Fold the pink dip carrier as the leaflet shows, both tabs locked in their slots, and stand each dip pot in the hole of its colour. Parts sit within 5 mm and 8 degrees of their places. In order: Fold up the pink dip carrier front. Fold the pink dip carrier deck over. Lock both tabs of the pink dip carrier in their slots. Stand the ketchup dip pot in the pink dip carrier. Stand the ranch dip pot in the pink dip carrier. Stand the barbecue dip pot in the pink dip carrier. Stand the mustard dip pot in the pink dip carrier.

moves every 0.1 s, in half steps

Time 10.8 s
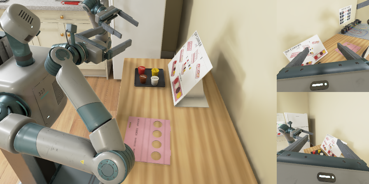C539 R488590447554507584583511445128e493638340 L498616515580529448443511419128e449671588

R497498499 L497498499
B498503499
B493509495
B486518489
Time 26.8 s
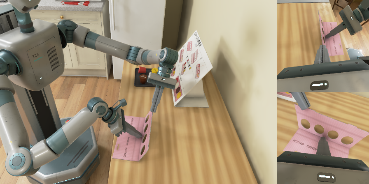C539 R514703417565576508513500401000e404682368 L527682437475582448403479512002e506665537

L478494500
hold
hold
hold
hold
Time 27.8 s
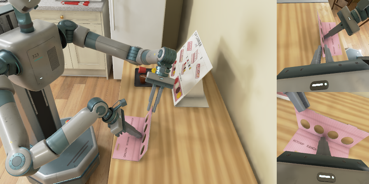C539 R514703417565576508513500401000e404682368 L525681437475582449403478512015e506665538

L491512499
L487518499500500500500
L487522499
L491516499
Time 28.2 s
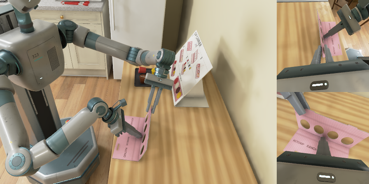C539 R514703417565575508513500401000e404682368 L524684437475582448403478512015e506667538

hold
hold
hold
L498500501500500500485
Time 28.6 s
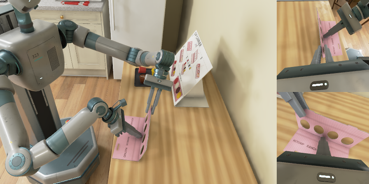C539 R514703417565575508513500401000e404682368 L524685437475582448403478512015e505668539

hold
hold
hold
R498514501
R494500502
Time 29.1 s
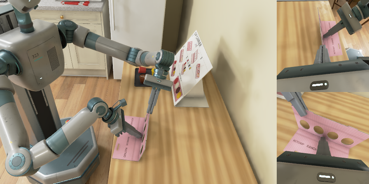C539 R514703417565576509513500401000e404682368 L524685437475582448403479512002e505668539

R488490502 L502500499
R478482504 L504498500
R470478505 L515498499
R464482505 L529496497
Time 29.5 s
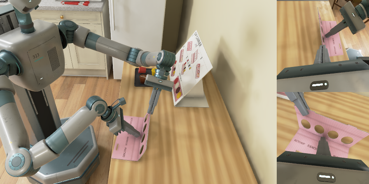C539 R511702418564577508513500401000e404681367 L525685437475582448403478512002e505667539

R467492504 L541498495
R475500503 L549500494
R484502504 L543500494
L527498498
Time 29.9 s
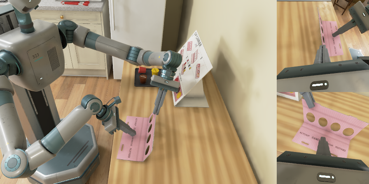C539 R507701418564577508513500401000e401681365 L532685436474582449403477512002e506663535

hold
hold
R498500501 L501500502
hold
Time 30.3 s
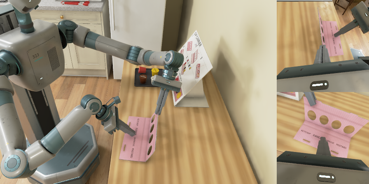C539 R506701418564577508513500401000e401681365 L533685436475582448403478512002e506663535

hold
hold
hold
L501500502
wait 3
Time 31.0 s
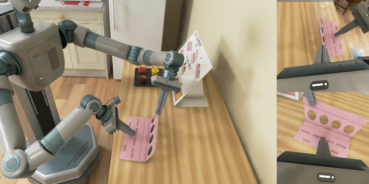C539 R506701418564577508513500401000e401681365 L534685436475582448403478512002e506663535

R505520502 L499500503500500500500
R509538501
R509540501 L486494503498500488500
R504532500 L472486504496500472500
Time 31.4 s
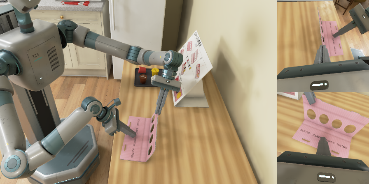C539 R507703418565576509513500401000e400683366 L533685436477582448403481512002e506663535

L462482506495500459500
L457480506494502455500e501526542
L455480506494502455500
L453482507494502455500
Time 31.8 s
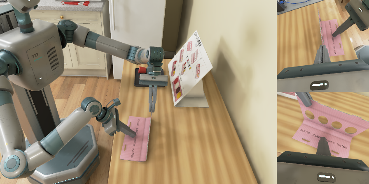C539 R507704418565575509513500401000e400683366 L526682437500584445401507512002e506668543

L453486507496502455500
L452490508496502455500
L452492508494502457500
L452496508494502457500
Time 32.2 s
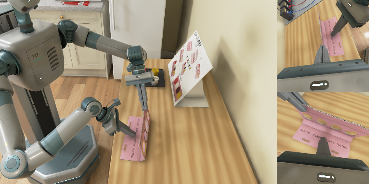C539 R507704418565575509514500401000e400683366 L518681438522579443407534511002e506670549

R504528499500500504500 L452500508495502459500
R504526499 L452504508495502459500
R504522499 L452508508496502461500
R504520499 L452512508496502461500
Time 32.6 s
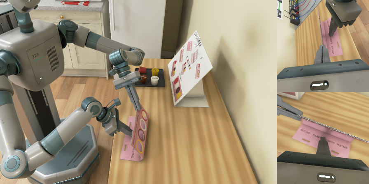C539 R507704418565576509514500401000e400683366 L510682439540570441418556510002e505674550

L452516508496502461500
L452518508494502462500
L458518508496502472500
L468514506498502484500
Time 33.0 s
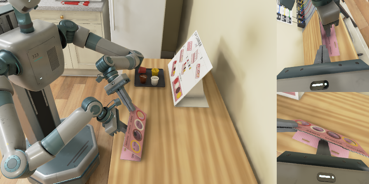C539 R507704418564576509514500401000e400683366 L504685440554558439431572508002e503679550

L482506505
L499498503
L531480497
L568464493
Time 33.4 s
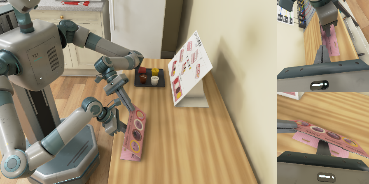C539 R507704418564576509514500401000e400683366 L505683439555557439432573508002e503679550

L603466489
L623478485
L631504484
L628526488
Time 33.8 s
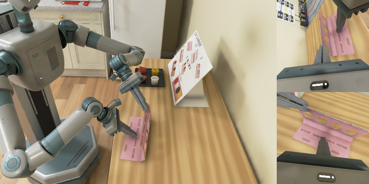C539 R508703418565576509514500401000e400683366 L523680437552558438431572509002e505674554

L606542492500498494500
L581548495499498492500
L551538500
L527524503501498497540
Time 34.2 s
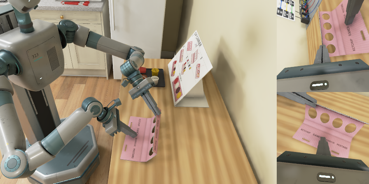C539 R508704418565575509514500401000e400683366 L535686435554556438433574508002e504676557

R498516501 L508508503502498506540
R498512501 L493498505503498514540
R496502501500500500500 L486500509503498525534
R488494502502500495500 L482510520505500536539
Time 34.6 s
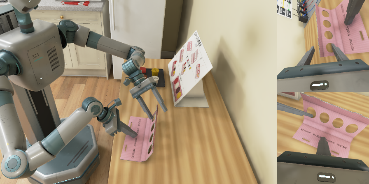C539 R508703418565575509514500401000e400683366 L535687436550561439427568509090e505675557

R462492506503500486500 L474528527506500545500
R437494509503500480500 L465536533507500547500
R442504509502500482500 L461536532505500547500
R464516505 L464528529506500545500
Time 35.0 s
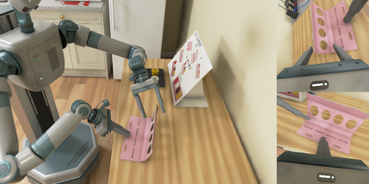C539 R500703419572568510513500401000e391687363 L530693441532574441412546511092e505674559

R486516503 L478518521504500533500
hold
hold
hold
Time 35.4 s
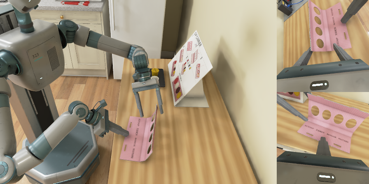C539 R499703419574567510514500401000e388689363 L528694443523578442407536511092e505674560

hold
L473486502503502514500
L445474506504504526500
L414466509504504528500
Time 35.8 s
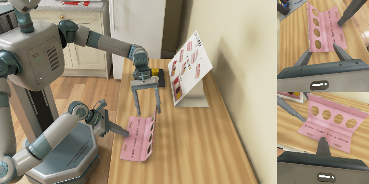C539 R499703419574567510514500401000e388689363 L523692443516581443405528513093e505673559

L398472513504502522500
L392488515504500516500
L401504514502500512500
L417516512501500513500
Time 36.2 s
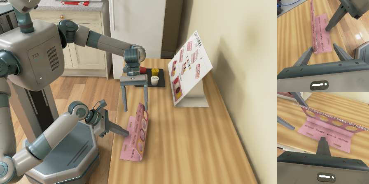C539 R499703419574567510514500401000e388689363 L506690446509582444403519513093e505673558

L433522510501502513500
L455520506502502510500
L475514503
R496506501 L487508501502500506500
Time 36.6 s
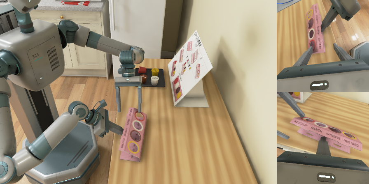C539 R499703419574567510514500401000e388689363 L499693447505583444402515513093e504675559

R488496502 L490506502500500506500
R460484507498502511500 L488510502500500506500
R433472510498504518500e506464483 L485514501500502506500
R430450512497502520500 L482518503501502508500
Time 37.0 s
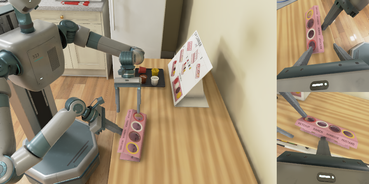C539 R494702420570570509513500401000e388686361 L498694447503583445402512513093e504676559

R450438508497502520500 L482522503
R493436503 L486522503502500506500
R533446498 L490520502
R567474491
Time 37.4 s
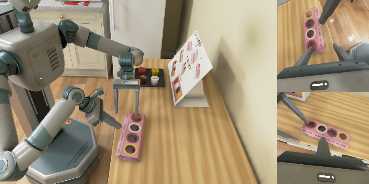C539 R491691420564576508512500401000e395678360 L495697447500584445401510514092e503678560

R581502488 L498508501
R567522491
R543530494 L500500500
R518524497 L503486497500500506500
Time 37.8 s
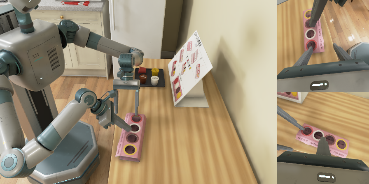C539 R502694419563577508512500401000e401678364 L495698447500584445401509514092e503679560

R506516500 L512472491502500510536
L546472476501500515500
L576478463501500515500
R498504501 L570488469
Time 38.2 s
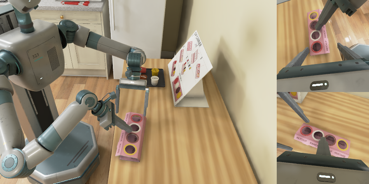C539 R503696419564576508512500401000e401679364 L503694443493584446401501514128e504676556

L542492482
hold
hold
L500498500500500500500
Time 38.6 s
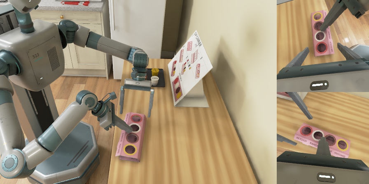C539 R503696419564576508512500401000e400679364 L507694442493584446401500514128e505674554

hold
L498498501
hold
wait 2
R503500501 L505510496500498500500
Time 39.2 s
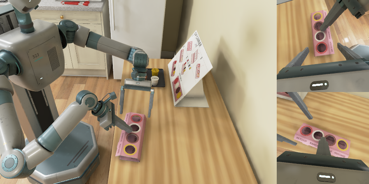C539 R503696419564576508512500401000e400679364 L507694441492584446401500514128e505674554

R506500500 L509520490
R511500500 L511528489
R513502499 L512528493
R511502500 L512526498
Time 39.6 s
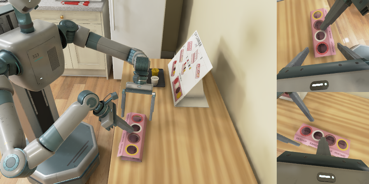C539 R504696419564576508512500401000e401679364 L509698440492584446401500513128e504676553

R506500500 L511524500500500500488
L509516501
L508508499500500500482
R500500500 L508504499
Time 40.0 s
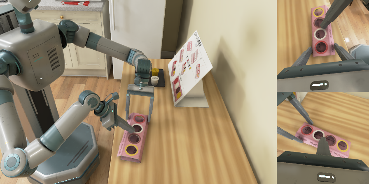C539 R505696418564576508512500401000e402679365 L510701440492584446401500514100e504677553

L506504500500500500490
R498498501 L506508500500498500490
R498502501 L500514500501500502490
R498502501 L498516501501500502490
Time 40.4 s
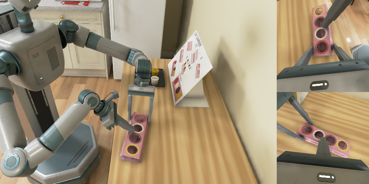C539 R505695419565576508512500401000e402679365 L512701439495584446401502513088e504677553

R498504501 L494518502501500504490
L494518502502500506490
L491516504503500507490
L490516502503500507490
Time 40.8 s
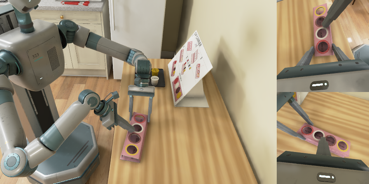C539 R505695419564576508512500401000e402678365 L513701439496583445401504513079e504678554

L490514502503500507490
R498502501 L490514502504502509490
L490514502504502509490
hold
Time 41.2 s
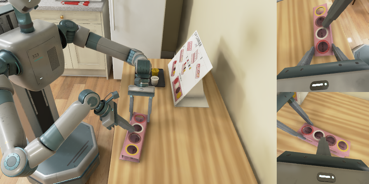C539 R505695419564576508512500401000e402678365 L513701439496583445401504513076e504678554

hold
R498512501
R498520501
R497528499
R496534500 L490514502504500509505
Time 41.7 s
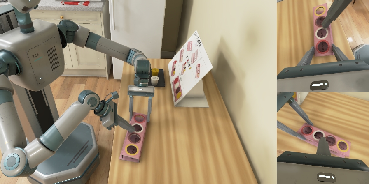C539 R505695419565575508512500401000e402679365 L513702439497584445401505513076e504678554

R497538499 L490514502502500512500
R498538501
R498530501
hold
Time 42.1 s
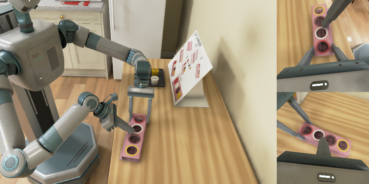C539 R505697419566575508512500401000e401681365 L512703439496584446401504514076e503678554

hold
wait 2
R498518501 L494500502501498508523
R498508501 L494498502501498508527
R498498501 L495486508
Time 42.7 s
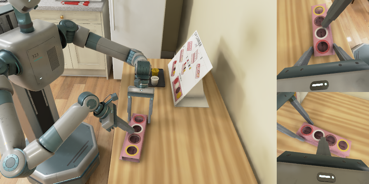C539 R505697419565575508512500401000e401680365 L512703440495584446401502513103e503678554

R498488501 L499468513
R496466501 L503444525499500503500
R489442500500500500521 L506430538499500503495
R473422487500504500500 L519444568498498501500
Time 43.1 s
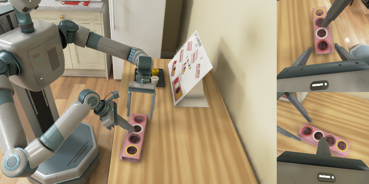C539 R505693418564576508512500401005e403677364 L512696443493584446401500513098e505675556

R456416468500508500536 L533470599500496500494
R437426447500512500500 L542492621500496500500
R424444435500514500520 L542496632499494503494
R414464426500514500500 L537494636499494503500e480502617
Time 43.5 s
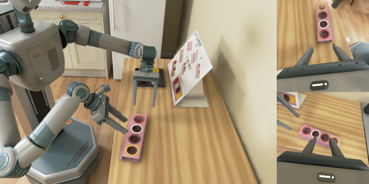C539 R496681411565576504506500400062e398671359 L518693461494584446401500511086e504673572

R410474421498514501518 L533490637501494502494
R407480420499514503500 L525486638500494500500
R407482420501514502500 L521482640500494500495
R407482420500514500500e390474463 L513480641500492500500
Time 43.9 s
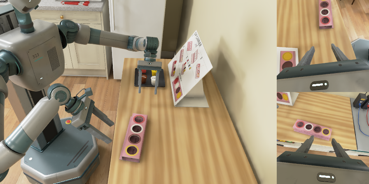C539 R481677398564576499498500400080e382667351 L523691484496583445400499507075e499671593

R411484425500512500500e389472467 L509476640501492502494
R437488447e421476479 L500476639503492501500
R465492470500506500500 L495476639502492499494
L489478639502490499500
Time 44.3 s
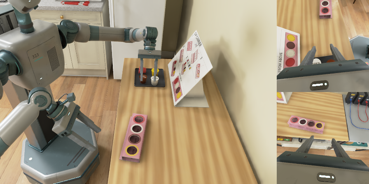C539 R470675388565576495492500400080e366663347 L524687507499584445400499502063e491666613

L483480639500490500500
L474484639500490500500
L467488637502490499500
L461496633502488499500
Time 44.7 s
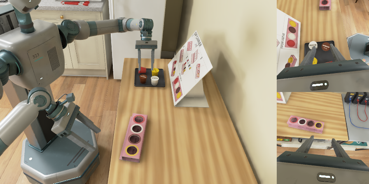C539 R470675387564576495492500400080e366663346 L521685530502583445400500496063e476656635

L458502625502488499500
L468502589
L480500548502496499500
hold
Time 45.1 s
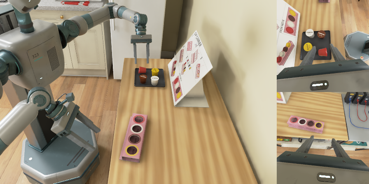C539 R470674387564576495492500400080e366663346 L515685547506584446400500490063e459637649

hold
hold
hold
hold
